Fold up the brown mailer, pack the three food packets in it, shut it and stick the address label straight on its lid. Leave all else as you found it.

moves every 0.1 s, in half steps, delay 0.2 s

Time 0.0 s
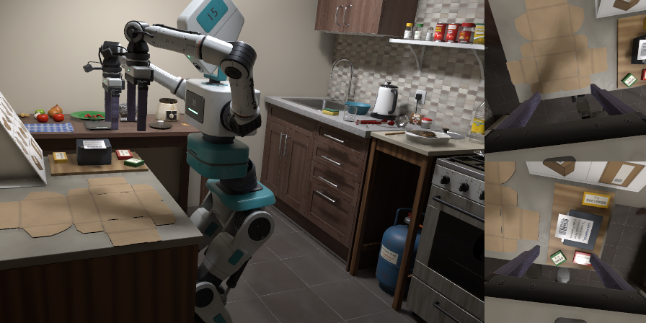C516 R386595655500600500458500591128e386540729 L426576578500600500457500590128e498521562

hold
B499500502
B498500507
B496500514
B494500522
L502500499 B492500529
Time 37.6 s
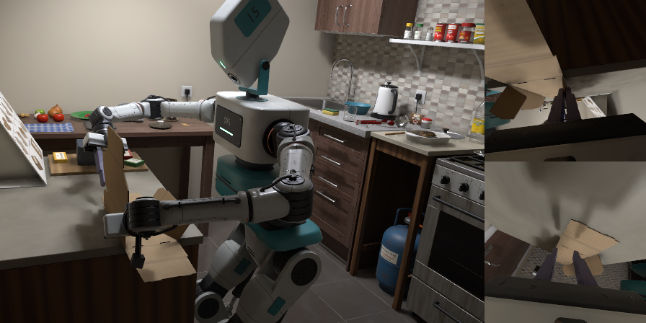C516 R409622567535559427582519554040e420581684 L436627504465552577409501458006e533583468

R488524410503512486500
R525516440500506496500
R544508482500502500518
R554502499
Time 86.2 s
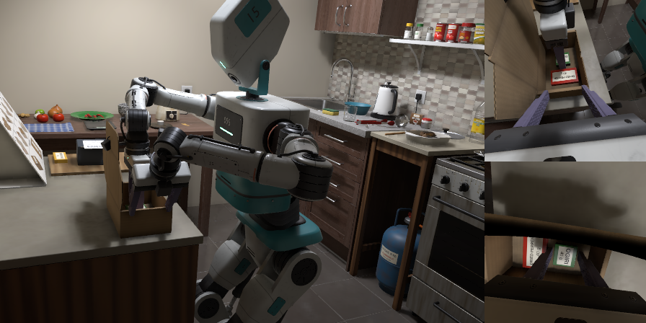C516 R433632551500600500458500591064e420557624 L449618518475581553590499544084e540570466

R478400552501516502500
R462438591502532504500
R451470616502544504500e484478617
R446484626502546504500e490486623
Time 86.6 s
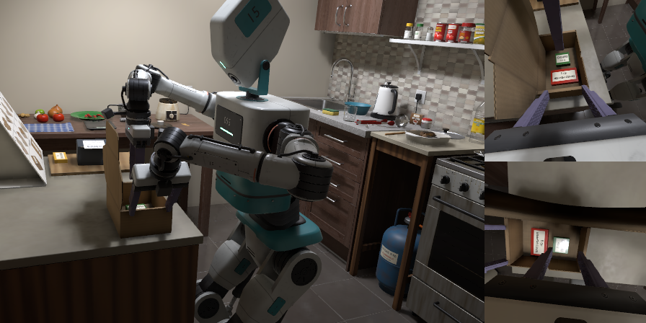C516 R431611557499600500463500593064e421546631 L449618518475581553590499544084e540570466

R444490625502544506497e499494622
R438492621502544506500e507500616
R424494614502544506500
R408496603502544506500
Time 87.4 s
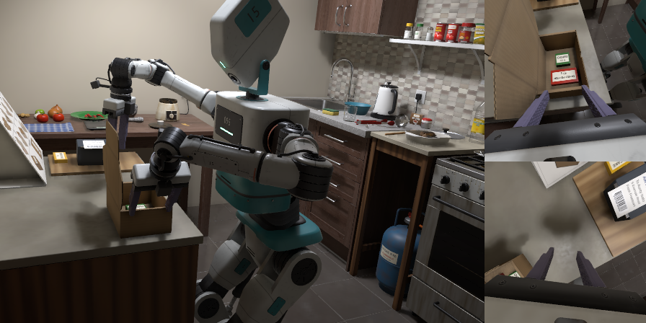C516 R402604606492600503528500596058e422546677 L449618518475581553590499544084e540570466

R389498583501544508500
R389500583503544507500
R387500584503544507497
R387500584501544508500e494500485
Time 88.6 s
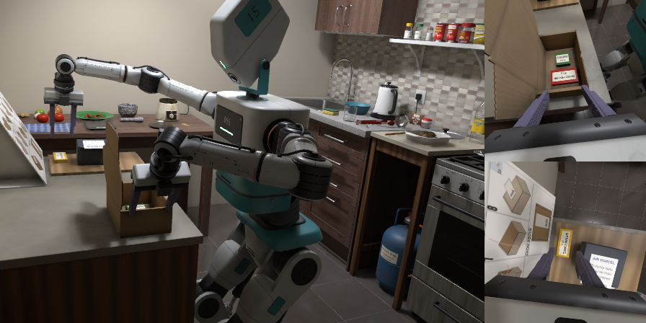C516 R339611654489599512590505542055e417554670 L449618518475581553590499544084e540570466

hold
hold
R498526494500500496497
R498554490501498491497
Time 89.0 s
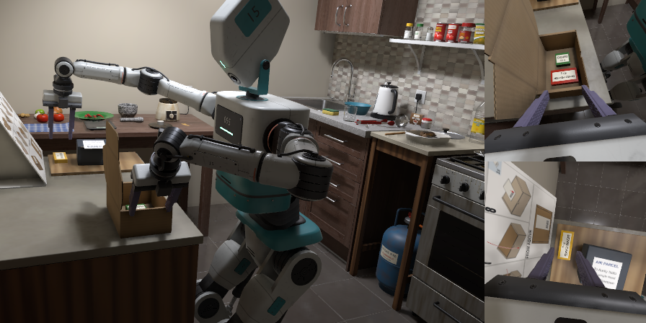C516 R339611654488598513590506543055e417554671 L449618518475581553590499544084e540570466

R495578493501498491500
R494584500500500494500
R495566504
R497542503
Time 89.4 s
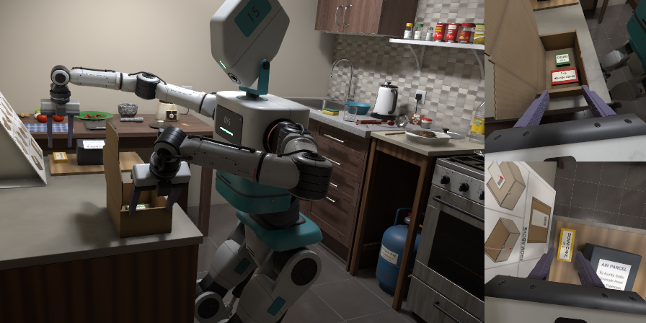C516 R339621653492599513590501543055e415559666 L449618518475581553590499544084e540570466

R499518503
hold
R499500498
R499500498500500500497
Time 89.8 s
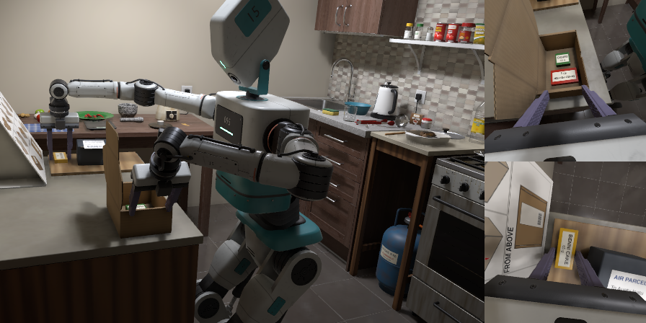C516 R338631654494599513590500543052e414564666 L449618518475581553590499544084e540570466

hold
hold
hold
R499502498500500500497
hold
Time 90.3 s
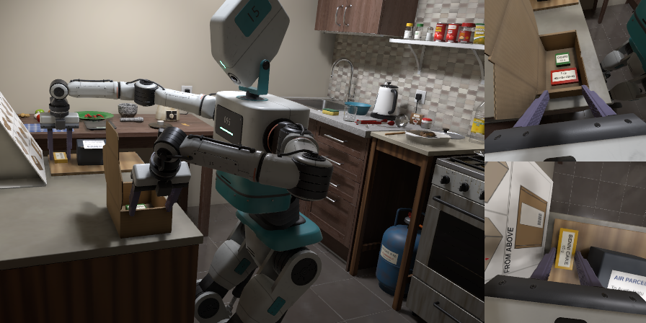C516 R338631654494599513590500543049e415564666 L449618518475581553590499544084e540570466

R498502501500500500497
hold
R499500498
R499500498500500500497
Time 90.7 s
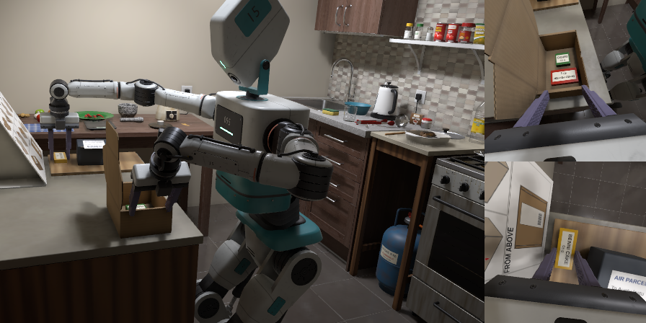C516 R338631654493599512590501543045e415564666 L449618518475581553590499544084e540570466

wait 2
R499472498
R499440498
R499412498500500504500e510452502
R499402498501500508500
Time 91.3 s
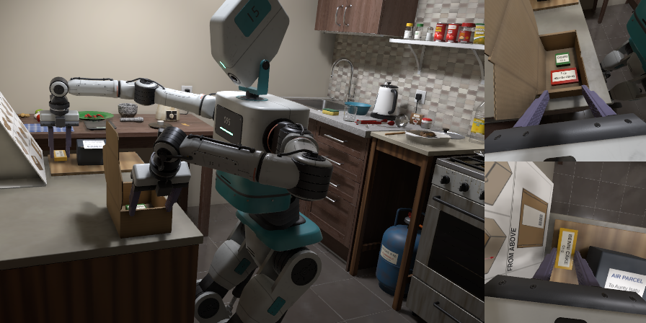C516 R338625654493599512590501543044e415562666 L449618518475581553590499544084e540570466

R501408502501500513500
R504428494502498514500
R533462475501488508500
R565490449501478502500
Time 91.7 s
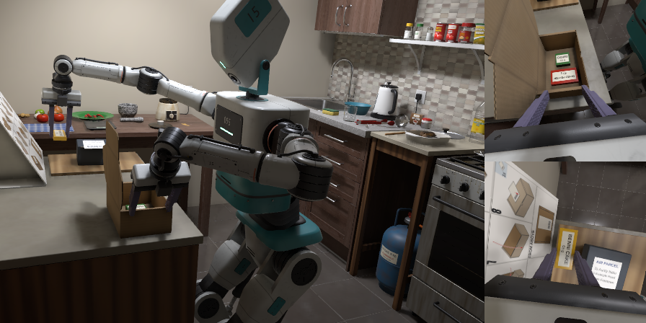C516 R338607654486598513590507543044e417553669 L449618518475581553590499544084e540570466

R586502436501470497500e524490557
R599502426501466497500e524488546
R610504420502462495500e518492534
R613504416502460495500e512492519
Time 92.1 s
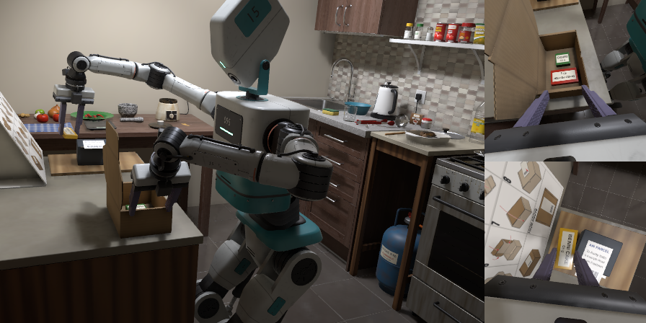C516 R353604643481598511580509559044e422549682 L449618518475581553590499544084e540570466

R612504415502460495500
R612504415502462495500
R612504415502462495500
R613504416502460495500e495480472
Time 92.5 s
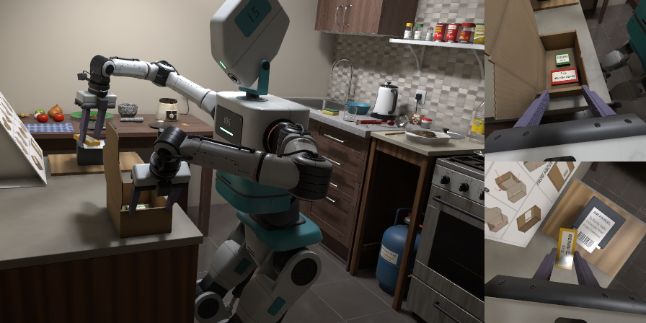C516 R377605626480598507560506580044e425547687 L449618518475581553590499544084e540570466

R612504415502460495500e493476462
R610504411500460496500e489478448
R603506403502460495500e486476430
R590506393502460495500
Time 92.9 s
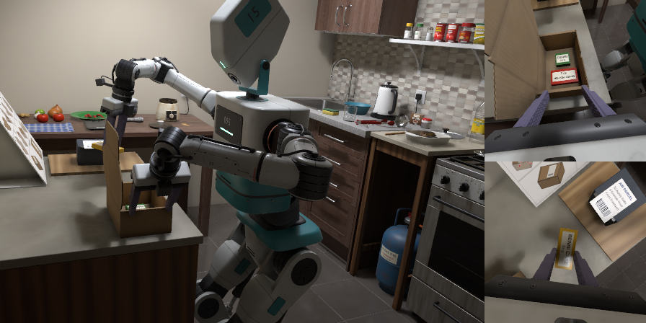C516 R401605608480598503535504594044e424544681 L449618518475581553590499544084e540570466

R578506381502460495500
R569506374500462496500
R565508374500462496500e502492380
R563506374500460496500e511496381
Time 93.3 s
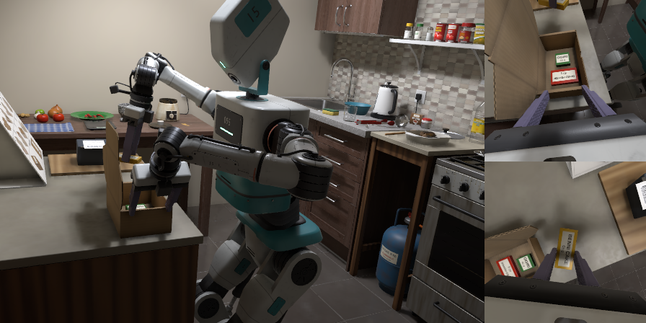C516 R422606581482598499503501600044e421539656 L449618518475581553590499544084e540570466

R562506373501460497500e519504379
R560506373501460497500e528510380
R557518377501464497500e533518387
R548546391499470498500e532530400
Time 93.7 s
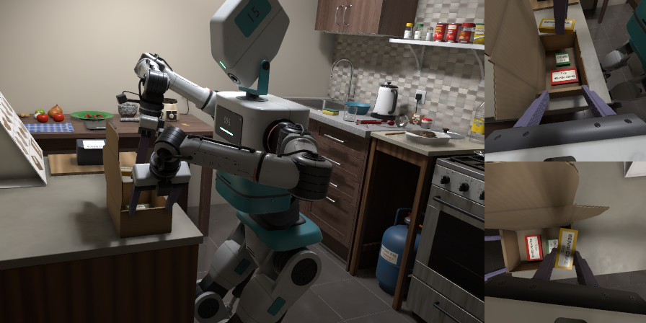C516 R434607558485599497477499597044e423538636 L449618518475581553590499544084e540570466

R536572414499476498500
R517586447
R504582472
R498560490
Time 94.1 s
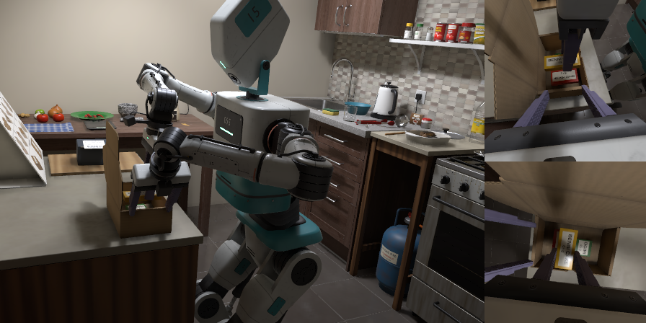C516 R444621537487599495457499590044e431547611 L449618518475581553590499544084e540570466

R497534497
R497516499
hold
hold
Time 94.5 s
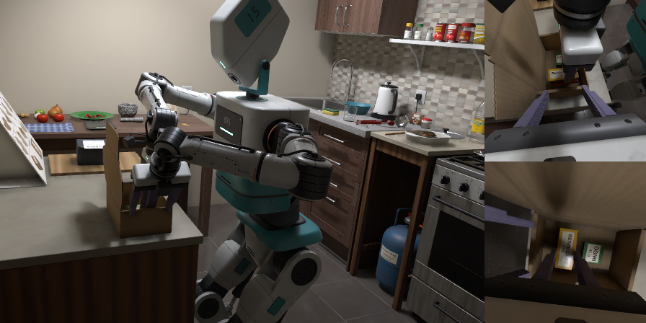C516 R444629535487599495457499591044e430551610 L449618518475581553590499544084e540570466

hold
R497500499500500500511
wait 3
R500500500
R500476500
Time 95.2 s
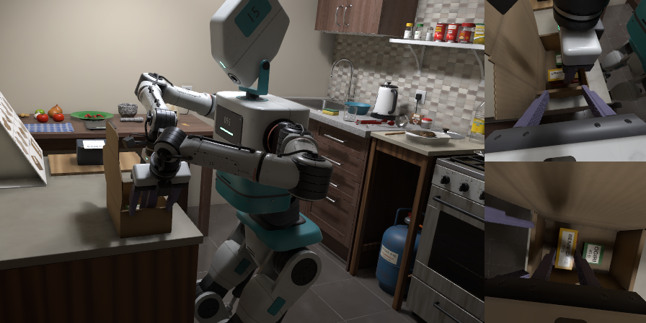C516 R443629535487599494457500591055e430552610 L449618518475581553590499544084e540570466

R502444499e508468508
R503416503e511454511
R506400510500500500485e511450517
R501402530494506492500e491456547
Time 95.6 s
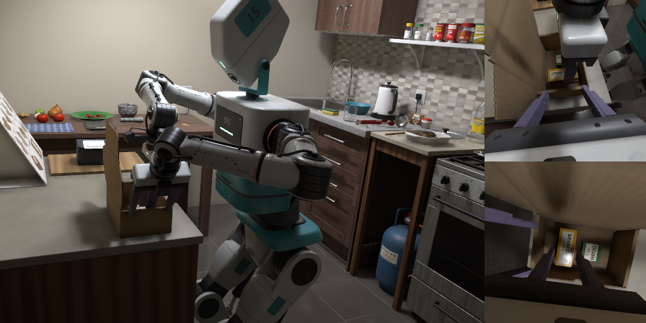C516 R444621536487599494457500591055e431546611 L449618518475581553590499544084e540570466

R493416551486516482500
R475440571477526471500
R462460581471534460500
R455470584466540455500
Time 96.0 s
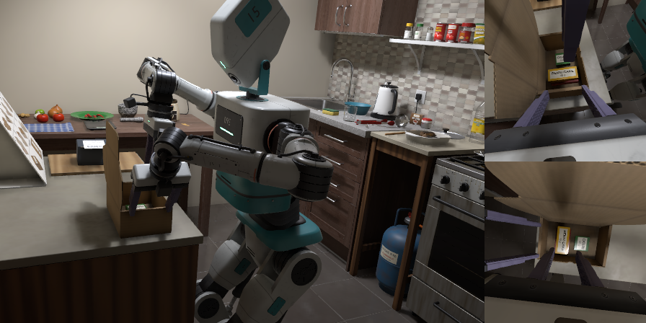C516 R444603542492599489463507592044e428539621 L449618518475581553590499544084e540570466

R453470585466540454500e468558678
R450468577463540448500e490568669
R445464566461542443500e509578657
R441460546462544434500e520580626
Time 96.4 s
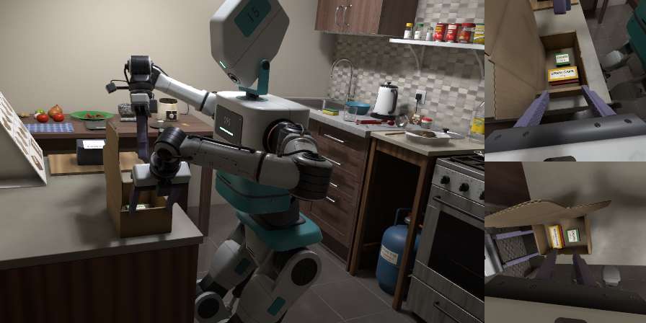C516 R434593562519589459501541591040e417552667 L449618518475581553590499544084e540570466

R441458529460542425500e525578596
R438458513461540421500e523572566
R438460502463538420500e522562547
R445464482469530415500e505576507
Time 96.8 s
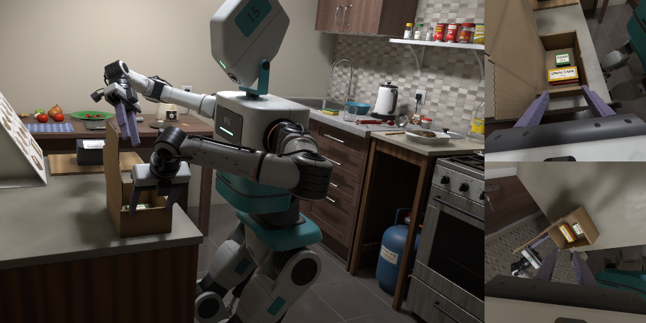C516 R421584571539556427553551568040e422569689 L449618518475581553590499544084e540570466

R456468462478520410500e491596469
R475480439485512422500e487592449
R496486422488508444500e488574440
R515490420494504470500e491556441
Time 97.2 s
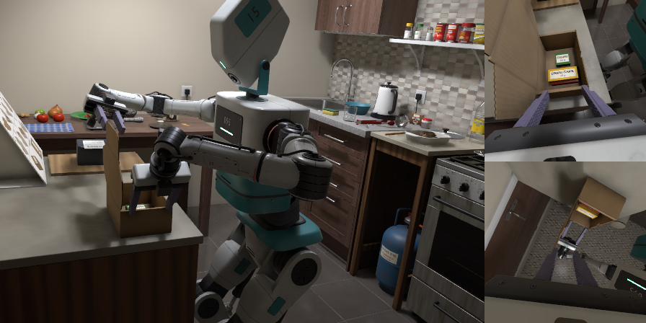C516 R411577568544517412586522547040e422582688 L449618518475581553590499544084e540570466

R527498428498502490500e493542447
R521500452e496524465
hold
hold
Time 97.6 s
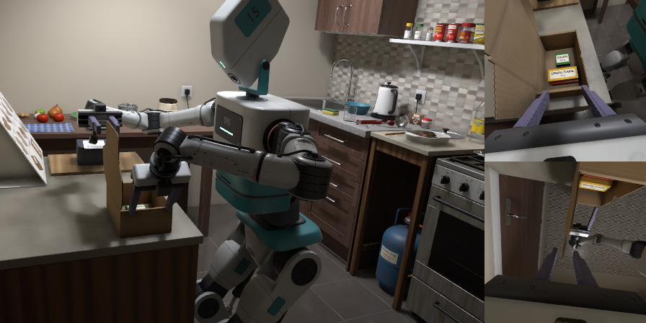C516 R414575551543500410590500543040e420596674 L449618518475581553590499544084e540570466

hold
hold
R499502498500500500461
hold
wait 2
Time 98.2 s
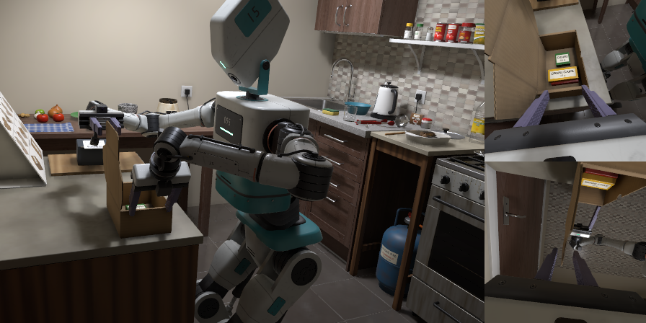C516 R414575550543500410590501543040e420596674 L449618518475581553590499544084e540570466

hold
hold
R502500499498500505500
R513504505482500536500e510530498
